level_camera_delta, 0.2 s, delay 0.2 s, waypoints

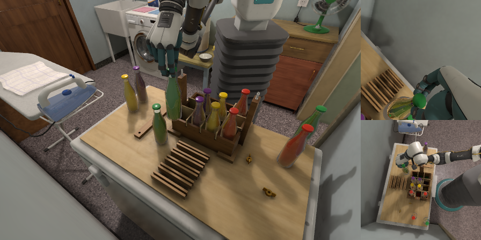R -31 242 446, 0 100 -1, -31 -1 -95, 18, tips 15 27 124, 24 60 126, 6 61 125, -10 43 56, -22 42 51. Base. Camera 1425, -2 70 71, 100 3 0

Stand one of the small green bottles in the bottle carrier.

R530520565501485499486t501518495i498490496m499492496r500499500l501499501 B500500500
